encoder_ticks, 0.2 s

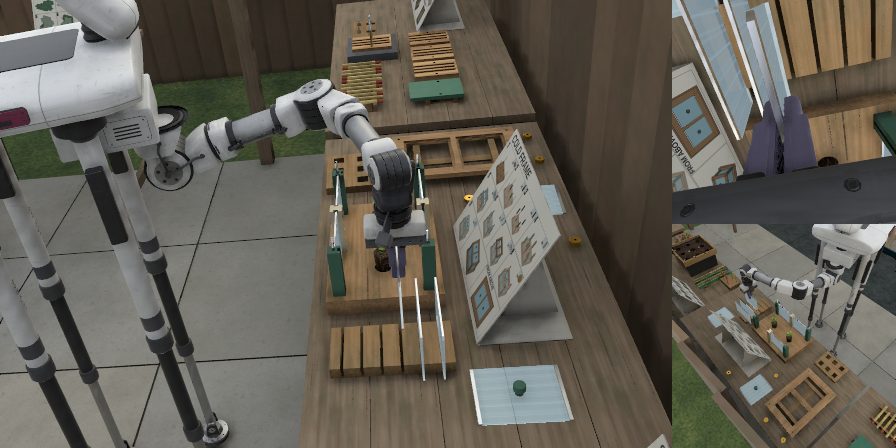R joints 5 105 90 82 75 92 18, 635 -423 200, 0 0 -100, -97 26 0, 3. Torso joints 613. Base. Camera 363 -1466 1058, 13 82 -56, 97 -23 -11
2106,3240,3078,2983,2906,3091,2250,3,613,0,0,2048

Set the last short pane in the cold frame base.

2065,3267,3038,2977,2884,3135,2284,0,613,0,0,2048
